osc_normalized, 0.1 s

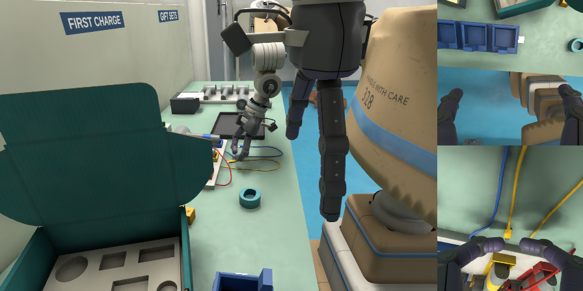R 396 -195 22, 40 8 -91, -20 98 0, 17, tips 0 -14 129, 0 19 131. L 318 241 273, 0 0 -100, 0 -100 0, 126, tips 0 75 146, 0 -74 147. Base. Camera 397 482 419, 6 -88 -47, -100 -4 -5

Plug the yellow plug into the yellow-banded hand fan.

[0.000, 0.000, 0.000, 0.000, 0.000, 0.000, 0.67, 0.000, 0.000, 0.000, 0.000, 0.000, 0.000, 0.000, 0.000, 0.000, 0.000, 0.000, 0.000, -1.00, 0.000, 0.000, 0.000, 0.000, 0.000, 0.000, 0.000, 0.000, 0.000]
